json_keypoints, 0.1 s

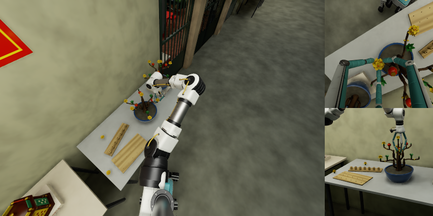R 102 -738 325, 1 -1 -100, 100 3 1, 31, tips 0 -23 198, 18 9 197, -19 11 197. Base. Head -83 58. Camera -25 -70 1256, 6 -53 -85, -99 -12 0
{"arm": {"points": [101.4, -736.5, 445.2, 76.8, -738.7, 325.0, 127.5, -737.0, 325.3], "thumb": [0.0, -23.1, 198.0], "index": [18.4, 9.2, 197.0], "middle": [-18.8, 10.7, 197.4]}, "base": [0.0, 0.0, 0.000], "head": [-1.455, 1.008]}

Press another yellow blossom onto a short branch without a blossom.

{"arm": {"points": [105.8, -737.3, 450.1, 88.1, -737.8, 330.1, 123.9, -736.4, 330.2], "thumb": [0.0, -1.1, 191.0], "index": [-7.6, -4.8, 187.0], "middle": [8.2, -4.3, 187.4]}, "base": [0.1, -0.3, 0.000], "head": [-1.454, 1.008]}
